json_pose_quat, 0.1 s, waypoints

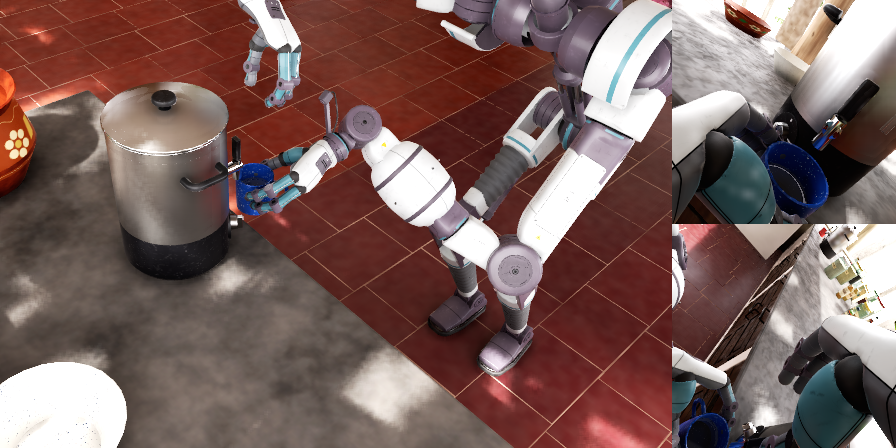R 714 -234 291, 29 -2 -96, 6 100 0, 62, tips 21 16 153, 30 99 154, 6 99 155. L 729 -236 62, 65 -62 -44, -69 -72 0, 70, tips 21 -13 153, 30 -102 155, 6 -104 155. Camera 1470 685 1021, -55 -51 -67, -73 68 7
{"right": {"position": [0.714, -0.234, 0.291], "rotation": [0.148, 0.031, 0.988, -0.005], "gripper": 0.062, "thumb": [0.021, 0.016, 0.153], "index": [0.030, 0.099, 0.154], "middle": [0.006, 0.099, 0.155]}, "left": {"position": [0.729, -0.236, 0.062], "rotation": [0.196, 0.788, -0.315, 0.492], "gripper": 0.070, "thumb": [0.021, -0.013, 0.153], "index": [0.030, -0.102, 0.155], "middle": [0.006, -0.104, 0.155]}}

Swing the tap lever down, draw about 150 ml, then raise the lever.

{"right": {"position": [0.713, -0.234, 0.292]}, "left": {"position": [0.730, -0.237, 0.062], "gripper": 0.055, "thumb": [0.023, -0.034, 0.151], "index": [0.030, -0.090, 0.154], "middle": [0.006, -0.097, 0.154]}}
